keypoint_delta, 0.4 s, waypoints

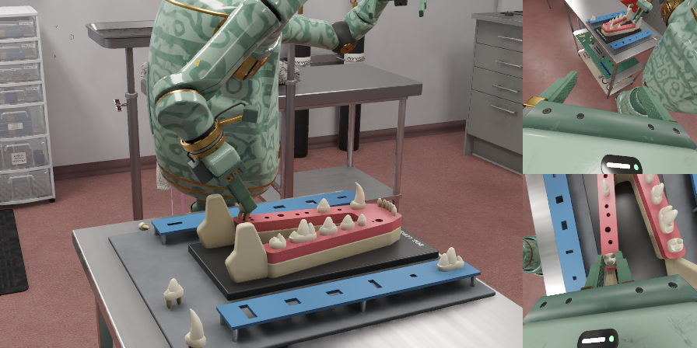R -25 431 1119, 47 86 21, 40 0 -92, 21. L 329 190 1781, -21 54 -81, -95 8 30, 110. Base. Camera 531, 0 32 95, 100 -1 0

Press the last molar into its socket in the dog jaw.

R499502505506501482489501520 L500500500 B500500500
